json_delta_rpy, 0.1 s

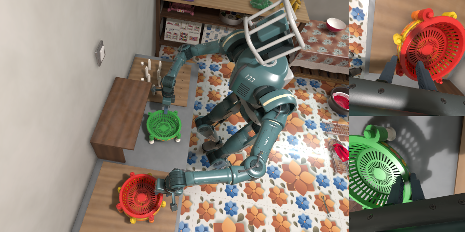R 474 -81 81, 9 22 -97, -32 -92 -24, 16. L 612 406 164, 22 -8 -97, 91 -33 23, 40. Base. Camera 714 675 1219, -20 -52 -83, -96 25 8

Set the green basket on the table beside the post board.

{"right": {"position": {"x": -19.3, "y": -14.4, "z": -0.5}, "rotation": {"roll": 0.1, "pitch": -0.1, "yaw": -2.9}, "grip": 0.00}}
